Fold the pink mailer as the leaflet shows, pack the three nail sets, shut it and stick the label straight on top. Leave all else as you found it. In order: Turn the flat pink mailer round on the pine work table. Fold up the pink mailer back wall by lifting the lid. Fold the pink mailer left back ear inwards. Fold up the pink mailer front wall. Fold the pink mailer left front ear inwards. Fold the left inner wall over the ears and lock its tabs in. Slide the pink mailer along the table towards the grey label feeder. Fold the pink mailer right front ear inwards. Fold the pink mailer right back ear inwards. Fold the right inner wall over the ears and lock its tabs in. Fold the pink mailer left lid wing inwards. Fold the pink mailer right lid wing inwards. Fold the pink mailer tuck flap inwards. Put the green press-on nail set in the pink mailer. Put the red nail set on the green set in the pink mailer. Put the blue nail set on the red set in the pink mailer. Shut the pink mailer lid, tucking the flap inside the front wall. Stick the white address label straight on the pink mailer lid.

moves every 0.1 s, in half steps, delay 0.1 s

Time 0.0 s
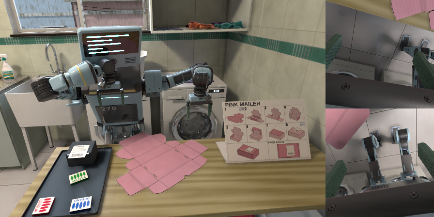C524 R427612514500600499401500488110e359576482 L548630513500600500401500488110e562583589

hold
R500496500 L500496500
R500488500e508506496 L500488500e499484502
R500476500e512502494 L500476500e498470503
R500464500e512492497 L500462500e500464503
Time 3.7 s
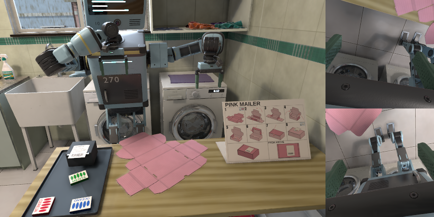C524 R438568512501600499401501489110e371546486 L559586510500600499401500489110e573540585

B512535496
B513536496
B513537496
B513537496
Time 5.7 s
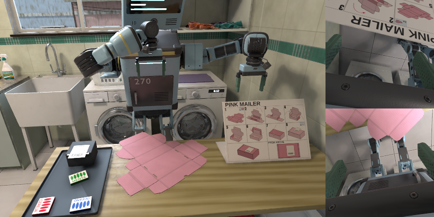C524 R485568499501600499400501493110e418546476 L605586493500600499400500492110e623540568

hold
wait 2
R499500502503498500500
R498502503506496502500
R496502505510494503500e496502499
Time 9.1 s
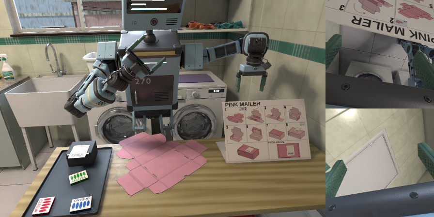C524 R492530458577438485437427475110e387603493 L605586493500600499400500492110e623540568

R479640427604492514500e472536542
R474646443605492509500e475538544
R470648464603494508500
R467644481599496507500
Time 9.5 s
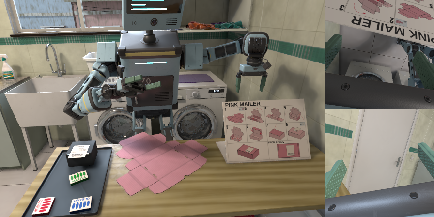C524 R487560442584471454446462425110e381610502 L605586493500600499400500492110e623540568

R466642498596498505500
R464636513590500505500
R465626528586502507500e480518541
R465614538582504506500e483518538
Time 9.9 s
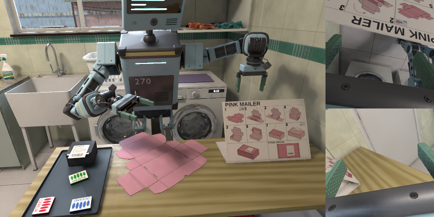C524 R480591441586511449448520417110e375615511 L605586493500600499400500492110e623540568

R466604547575504506500e483514535
R465596551569504506500e482510532
R468580554563504507500e485506529
R469570555558504508500e486506524
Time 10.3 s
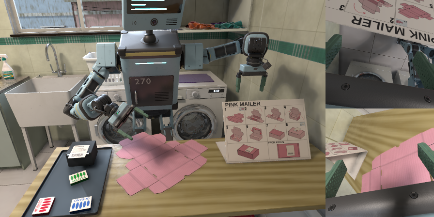C524 R472613450583540462444559442110e371618519 L605586493500600499400500492110e623540568

R471558553549504509500e487504523
R473550550544504509500e489502520
R478538544538502507500e492500517
R480532538533502506500e492502514
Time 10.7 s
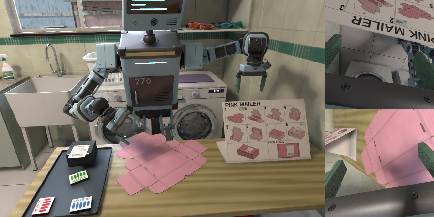C524 R466627462579557478439573470110e368619525 L605586493500600499400500492110e623540568

R484526530526502506500e494502511
R486520524519502505500e495502509
R490510515512500504500
R497506508506500502500
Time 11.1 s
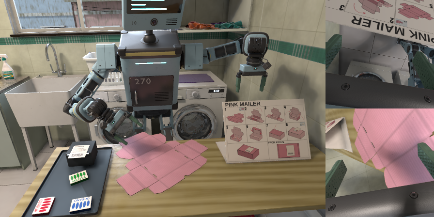C524 R462632469577563489436575486110e367620527 L605586493500600499400500492110e623540568

R500502503
hold
hold
hold
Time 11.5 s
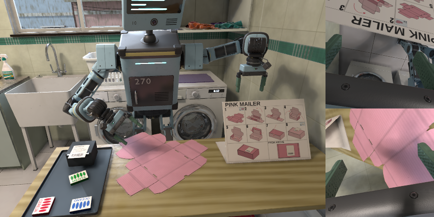C524 R462633470576564490435575488110e367620528 L605586493500600499400500492110e623540568

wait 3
L499500502499498502500
L499500504
L499500504499496502500e501504508
L498498503498496503500e499500507
L496498505498496503500
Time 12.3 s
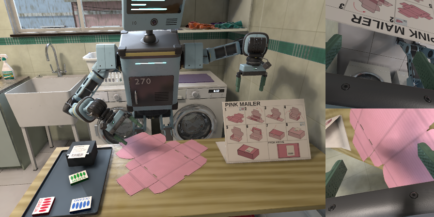C524 R462633470576564490435575488110e367620528 L605586493499600498400499491110e624541568

L496498505498496503500
L496500505498494503500
L495500503496494505500
L492500504496494505500e503514510
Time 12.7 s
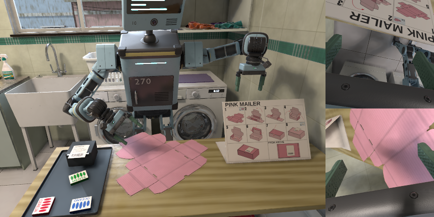C524 R462633470576564490435575488110e367620527 L604585494497600496401496487110e624543570

L490498503496496505500e503518505
L490498503496496505500e504518508
L489498501497494508500e502514507
R500500500 L486500502497494508500e502516504
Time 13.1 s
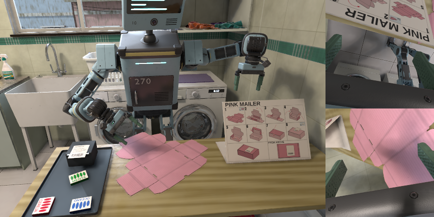C524 R461633470576564490435575488110e367620528 L602585495493600493402492484110e624546572

L484500500495496506500e502518504
L483496499495496506500e503520502
L480496499497496508500e503520500
L478496498497498508500e502518497
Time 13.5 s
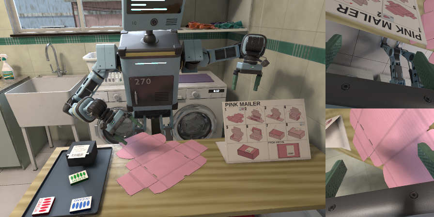C524 R461633470576564490435575488110e367620527 L599585495488599490403486480110e625549573

L477498497495498506500e502520494
L475492496495498506500e502516494
L474494494495498506500e502514491
L474494494496500505500e503514490
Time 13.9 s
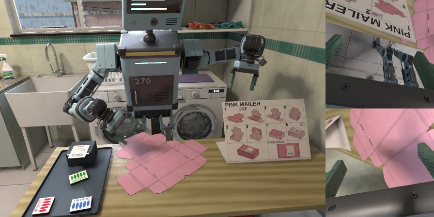C524 R461633470576564490435575488110e367619528 L594584495483598486404481479110e625553572

L474492494496500505500e503512487
L471490495496500505500e503510487
L471490495496500505500e503508487
L471488495498500503500e500508484
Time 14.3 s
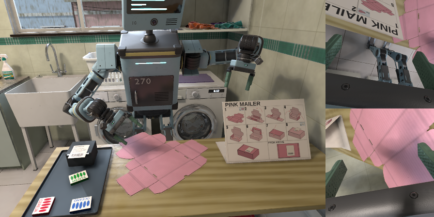C524 R462633470576564490435575488110e367620527 L588582493480596483405477479110e626556570

L471486495496502502500
L472486496496502502500
L475484496496500502500
L475486496497502500500e501498483
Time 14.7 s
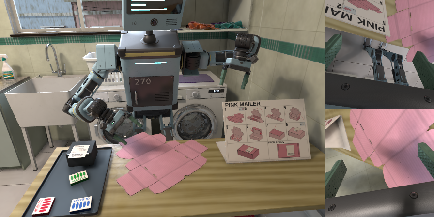C524 R461633470576564490435575488110e366620527 L582580492478596481405474481110e626557566

L474486497496502499500e499498482
L476486499e501498483
Re500502500 L480488499498500499500e499488489
L483484499497500498500e500484490
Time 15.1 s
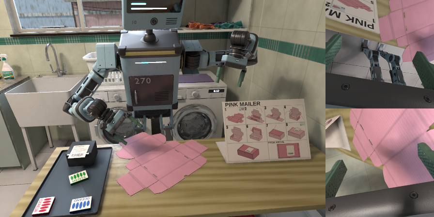C524 R461633470576564490435575488110e367619528 L577577492478595479405474482110e626557563

Re497502498 L482482501e499480492
L478480503495500496500e496482489
L479478504497500495500e496482489
L485482503497500495500e496484492
